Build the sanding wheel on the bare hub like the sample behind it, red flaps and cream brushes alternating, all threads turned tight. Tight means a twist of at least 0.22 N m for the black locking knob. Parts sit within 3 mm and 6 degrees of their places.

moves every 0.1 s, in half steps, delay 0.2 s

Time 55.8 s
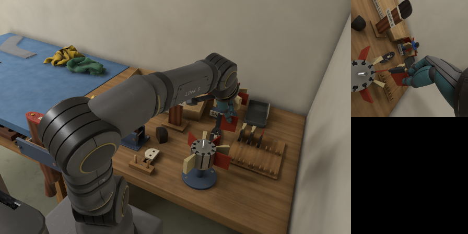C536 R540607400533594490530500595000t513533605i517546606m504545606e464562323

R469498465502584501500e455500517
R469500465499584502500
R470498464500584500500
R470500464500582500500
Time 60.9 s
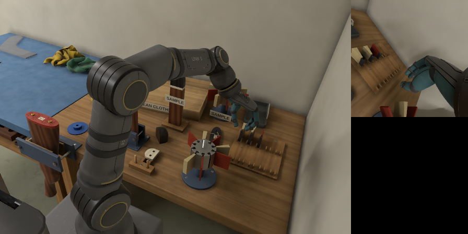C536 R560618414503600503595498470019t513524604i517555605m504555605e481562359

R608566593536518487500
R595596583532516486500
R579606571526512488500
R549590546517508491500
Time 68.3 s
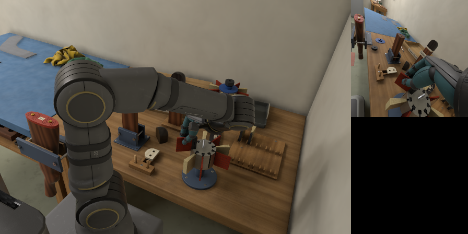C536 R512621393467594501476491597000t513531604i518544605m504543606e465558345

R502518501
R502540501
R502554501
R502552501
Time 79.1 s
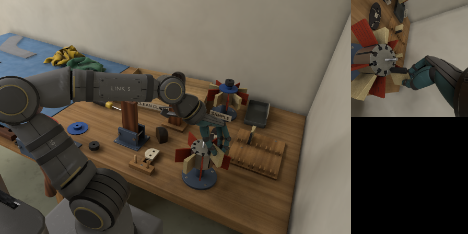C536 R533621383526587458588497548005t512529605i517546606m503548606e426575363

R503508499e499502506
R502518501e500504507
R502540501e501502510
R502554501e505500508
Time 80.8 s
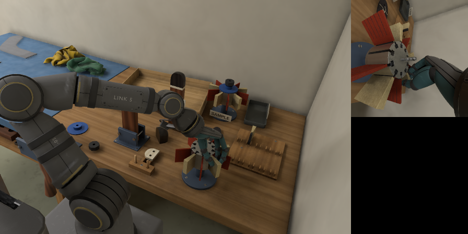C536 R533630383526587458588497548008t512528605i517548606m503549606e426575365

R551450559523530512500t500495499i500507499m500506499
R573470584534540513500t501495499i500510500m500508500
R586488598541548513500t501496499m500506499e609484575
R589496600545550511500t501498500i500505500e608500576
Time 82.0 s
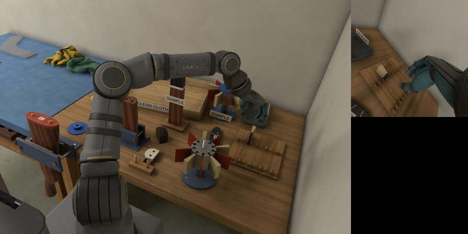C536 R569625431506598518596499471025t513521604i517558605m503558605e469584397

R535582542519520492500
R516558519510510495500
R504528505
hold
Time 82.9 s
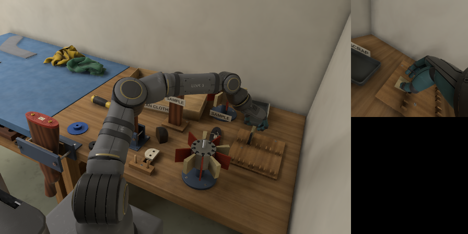C536 R577641440515594531590500455025t513521604i517558605m503558605e474596403

hold
R501498498
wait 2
R501508498t500505500i500495500m500495500
R499518497
R499530497t500505500i500495500
R499534497t500504500i500494500m500495500
R501526498t500504500i500494500m500495500
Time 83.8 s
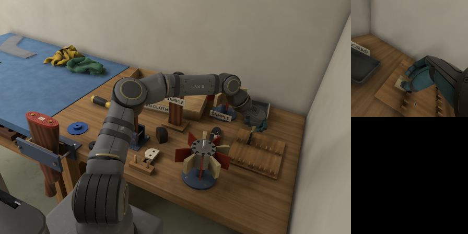C536 R577643440515594531590500455016t513525604i517554605m503553605e473596404

Rt500504500i500494500
Rt500504500i500494500m500495500
Rt500499500i500499499m500495500
R500496500i500499499m500495500
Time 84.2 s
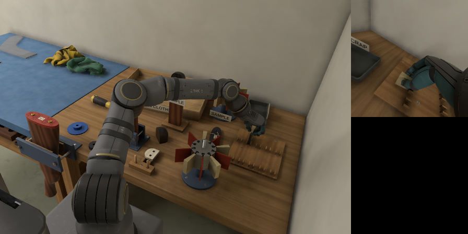C536 R577647440515594531590500455008t513528605i518548606m503548605e473597404

R500488500t500505499i500495499m500500499
R500460500t501511497i500492498m500500499
R498428499500498500500t501516495i500490497m501499498
R487400490500490500500i499490496m501497498
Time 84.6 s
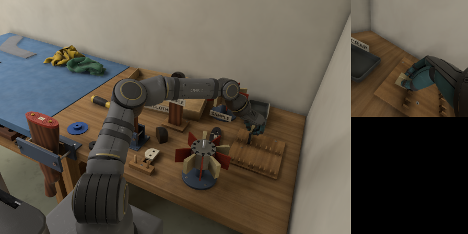C536 R577645440515594531590500455007t513528605i518547606m503547605e473597404

R468386479500476500500m500496498
R438380460500456500500t502513496
R412384445500436500500
R392408435500424500500
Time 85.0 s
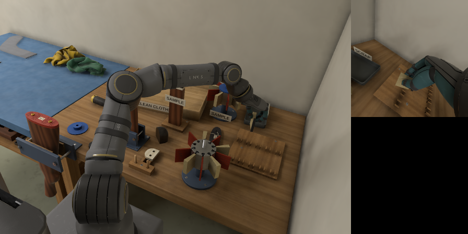C536 R572625437512594532595500467005t512529604i518546606m503547605e468585397

R388440430500420500500
R390476431499420502500e458418340
R392498435498420503500e460454376
R391506437496420502500e453482416
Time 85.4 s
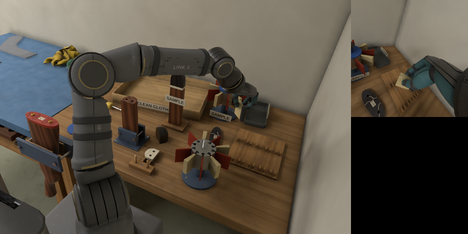C536 R552612425496594535599499514005t512529604i517546606m503547605e457564369

R389504436499420502500e447496440
R387498435499418502500e449504458
R386496437502418501500e453506470
R392498442500422500500e461508476
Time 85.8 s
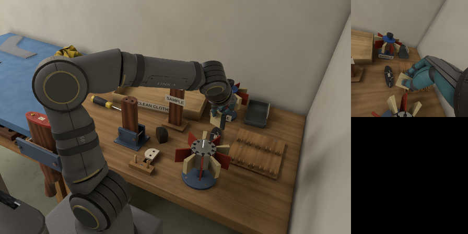C536 R532613413480594527581500559005t512529604i517546606m503547605e449562356

R404504447500430500500e470506480
R434514463499450502500e485504486
R464522478499472502500
R486518492499488502500
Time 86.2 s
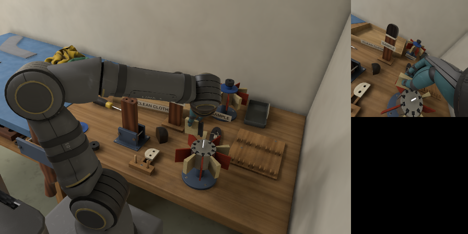C536 R514614403471594517549499587005t512529604i517546606m503547605e442563353

Rt503513496i499490496
R500502500
hold
hold
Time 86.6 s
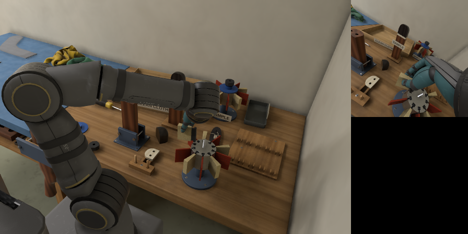C536 R512617402469594515544500590005t512529605i517546606m503547605e442563352

hold
hold
R503498502
hold
Ri500489496m501498500
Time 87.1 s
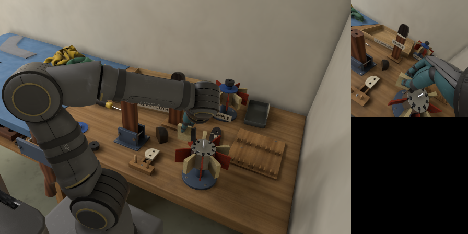C536 R512617402469594515544500590005t513529605i517546606m503547605e443563352

R502500501
hold
hold
R502504504500510500500
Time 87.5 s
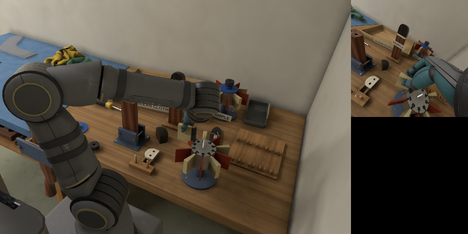C536 R513617402469594515544500590005t513529605i517546606m504547606e443563352

R502506504503516499500
R502506504503518499500
R503504502501512498500
R502510501
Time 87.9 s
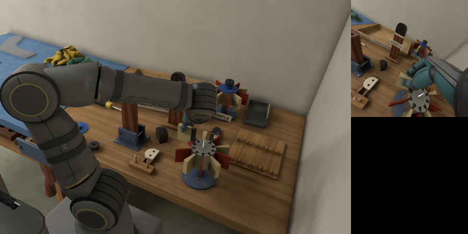C536 R513617402471594518551499586005t513529605i517546606m504547606e440564352

R502514501
R504516500
R505512499
R505508499
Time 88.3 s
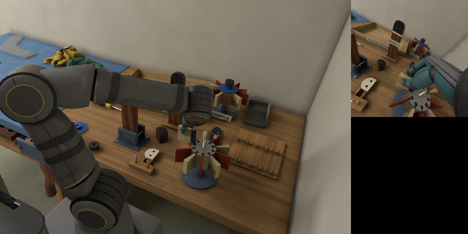C536 R513619402472594519553499585005t513529605i517546606m504547606e440564352

hold
hold
Rt503513496m500497498
hold
R502500501501500503500
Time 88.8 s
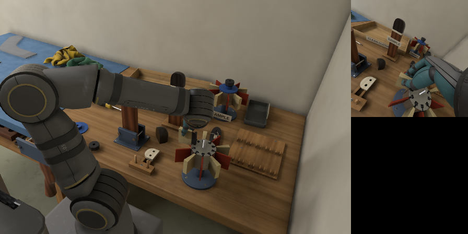C536 R513621402472594519553499585005t513529605i517546606m504547606e440564352

R504498500503502507500
R508500498507502509500
R507506497505502508500
R504518498
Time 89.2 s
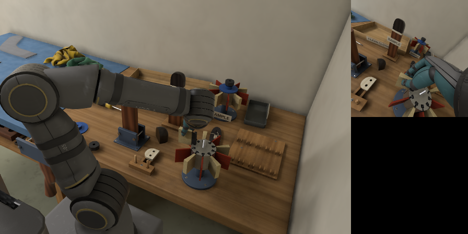C536 R514620402470593520553499585005t513529605i517546606m504547605e442563352

R502540501
R502556501
R502554501e518494501
R500540500
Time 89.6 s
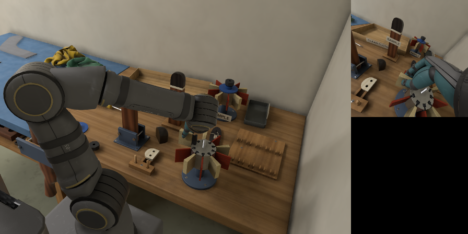C536 R514625402468592521554499584005t513529605i517546606m504547605e445562351

R502520501
hold
hold
Rt503510497i500492497m500499500
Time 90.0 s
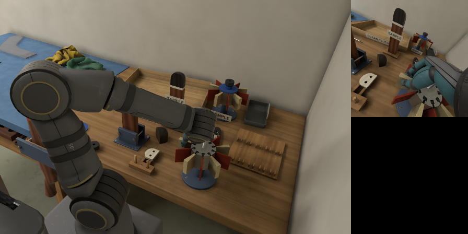C536 R514631402468592522554498584005t513528605i517546606m504546605e446561352

R503504502t501503499i500497499m499500500
R503496502t500499500i500501500m500501500
R503482502t500499500i499502500m500502500
R503448502t500499500i500502500m500503500
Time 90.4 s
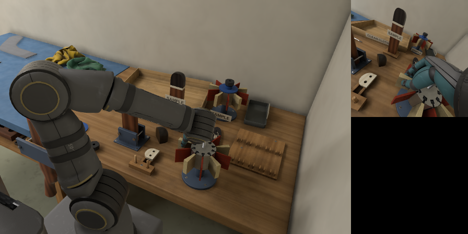C536 R514630402468592522554498584007t512527605i517546606m504546605e446562352

R502416501t500498500i500503500m500503500
R502394501t500495500i500507500m500506500e474510508
R502392501t500490500i500513500m500511500e480508509
R503414499t500486499i500516499m500515500
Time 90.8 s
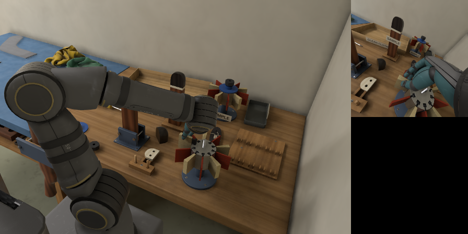C536 R514618402468592521554499584013t512525605i517550606m504550605e442563352

R500444500t500488499i500515499m500515500
R502474501t500493500
R502490501m499505500
hold
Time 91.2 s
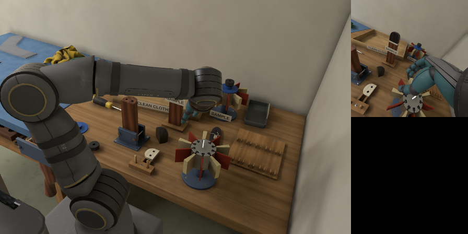C536 R514606402468592521554499584043t512511604i517567605m504566605e441564353

hold
Ri501500500
B499501500
B493507500
B483518500
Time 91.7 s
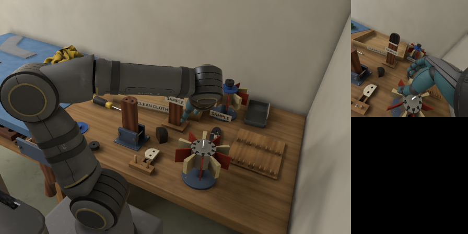C536 R514606402468592521554499584045t512511605i518568605m503568605e441563353

B472529500
B465535500
B465535500
B472529500
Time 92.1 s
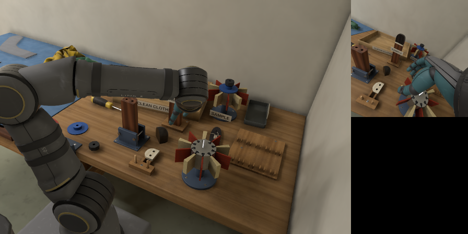C536 R501606398468592521554499584045t512511605i518568605m503568605e428563349

B484517500
hold
hold
hold
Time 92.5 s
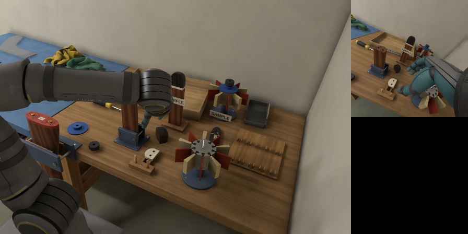C536 R490606394468592521554499584045t512511605i518568605m503568605e417563345

hold
hold
hold
R493496508498492499500
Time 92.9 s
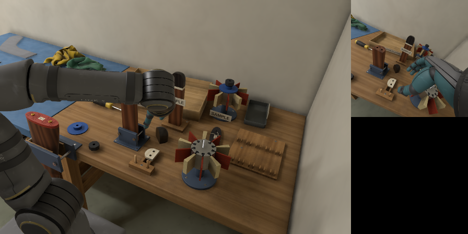C536 R490606394468592521554499584045t512511605i518568605m503568605e417563345

R480490518499482497500
R456490539497460493500
R434494556496442491500
R417498569496428488500
R409500574497422486500e518492490
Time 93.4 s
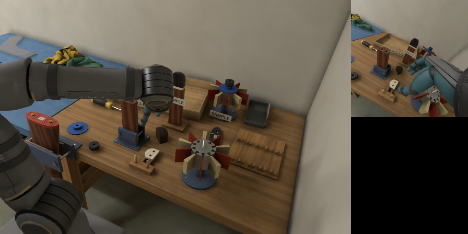C536 R485605398467593515541499591045t512511605i518568605m503568605e418563343

R406500575499420486500
R407500573501420487500
R407498573503422488500
R406500572505422487500
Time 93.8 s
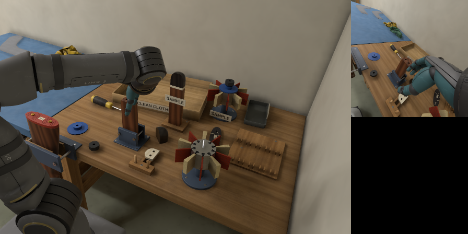C536 R469605410473596499494500600045t512511605i518568605m503568605e422561341

R406506572505422487500
R407518570507420488500
R408546571509420489500
R408574571512420491500
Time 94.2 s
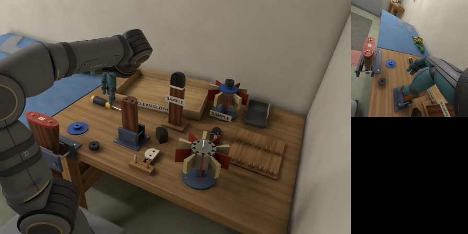C536 R452605422484598490447500585045t512511605i518568605m503568605e435559342

R408598571514422492500
R407610570516422493500
R407616570515422495500
R409620567515426495500
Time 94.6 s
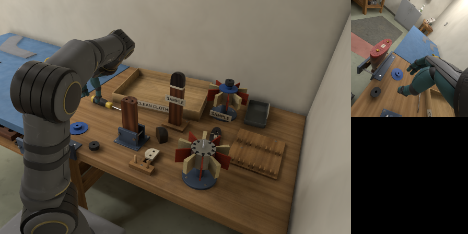C536 R438616433494599490416500555045t512511605i518568605m503568605e453560349

R427622556513438498500
R446616540510456499500
R473590521505476499500
R489556507
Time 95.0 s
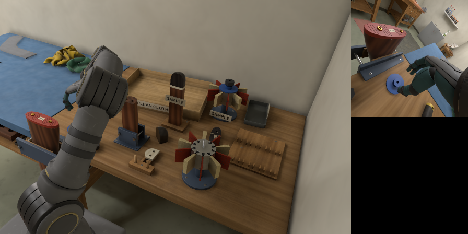C536 R420640446499600498400499508045t512511605i518568605m503568605e467577376

R500526500503498499500
hold
R503502499
hold
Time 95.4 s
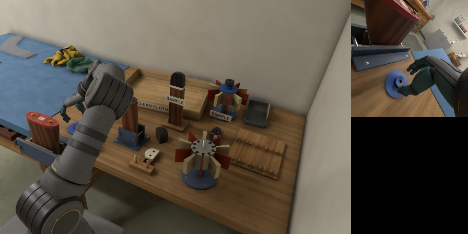C536 R418650448500600500400500501045t512511605i518568605m503568605e467581379

hold
R503506499t500505500i500495500m500495500
R504516498
R505526496i500495500m500495500
R505530496498500499500t500505499i500496500m500495500
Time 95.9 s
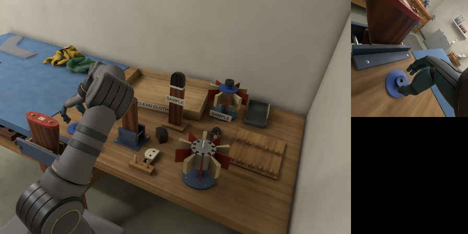C536 R418651448500600500400500501039t512513605i518565605m503565605e467581379

R504522498t500505499i500496500m500495500
R503512499t500505500i500496500m500495500
Ri500496500m500495500
Rt500503500i500496500m500495500
